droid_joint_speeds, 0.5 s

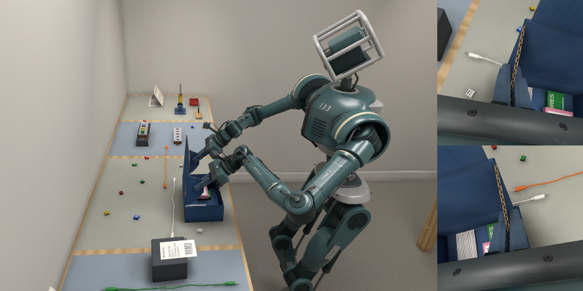R joints 50 29 -63 105 15 -84 -114, 563 -114 163, 72 -5 -69, -6 -100 0, 2. L joints 53 28 -70 104 10 -79 -109, 572 90 162, 79 2 -61, 3 -100 0, 2. Torso joints 447. Base. Camera 676 1174 906, -14 -88 -46, -99 13 6

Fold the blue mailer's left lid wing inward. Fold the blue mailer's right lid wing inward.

[-0.31, 0.11, -0.25, 0.17, -0.95, 0.24, 0.43, 0.97, -0.30, 0.08, -0.22, 0.09, -0.99, 0.18, 0.48, 0.97, 0.000, 0.000, 0.000, 0.000]
